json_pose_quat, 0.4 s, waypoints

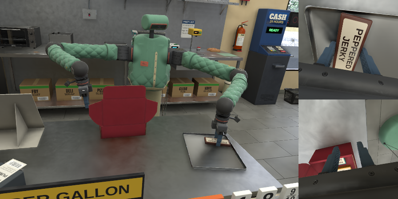R 802 -341 935, -4 13 -99, -97 -26 0, 40. L 913 395 819, 1 0 -100, 99 -11 1, 54. Base. Camera 1923 1 1445, -93 1 -38, -2 100 6
{"right": {"position": [0.802, -0.341, 0.935], "rotation": [0.042, -0.791, 0.608, 0.055], "gripper": 0.040}, "left": {"position": [0.913, 0.395, 0.819], "rotation": [0.002, 0.746, 0.666, 0.003], "gripper": 0.054}, "base": [0.000, 0.000, 0.000]}

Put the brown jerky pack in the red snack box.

{"right": {"rotation": [0.042, -0.791, 0.608, 0.056]}, "left": {"position": [0.913, 0.395, 0.848], "rotation": [0.003, 0.746, 0.666, 0.002], "gripper": 0.052}, "base": [0.000, 0.000, 0.001]}
